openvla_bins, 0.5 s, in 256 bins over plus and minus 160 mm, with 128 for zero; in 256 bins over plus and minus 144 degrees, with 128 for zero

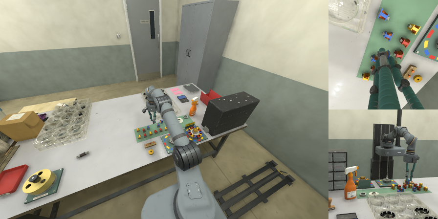R -97 94 1005, 0 77 64, 100 3 -4, 22. Base. Camera 821, 0 -77 -64

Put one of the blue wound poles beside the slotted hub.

198 155 80 128 113 116 0 128 128 128
